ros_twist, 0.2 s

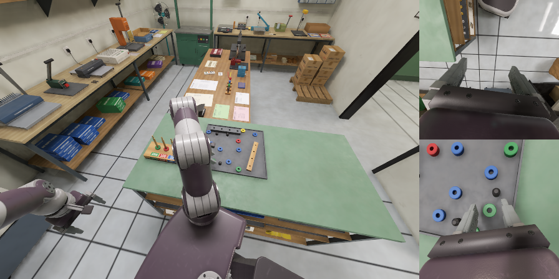R 157 -509 53, -48 -32 -82, -54 84 -1, 53. L 435 13 212, 0 0 -100, -11 99 0, 94. Base. Head -65 50. Camera -25 -72 802, 27 -58 -77, -90 -43 0

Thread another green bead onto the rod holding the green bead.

right_twist: {linear: {x: -0.003, y: -0.013, z: -0.069}, angular: {x: 0.04, y: 0.02, z: 0.00}}
right_gripper: {position: 0.048}
left_twist: {linear: {x: 0.000, y: 0.000, z: 0.000}, angular: {x: 0.00, y: 0.00, z: 0.00}}
left_gripper: {position: 0.094}
cmd_vel: {linear: {x: 0.000, y: 0.000}, angular: {z: 0.00}}
head: {pan: 0.00, tilt: 0.00}
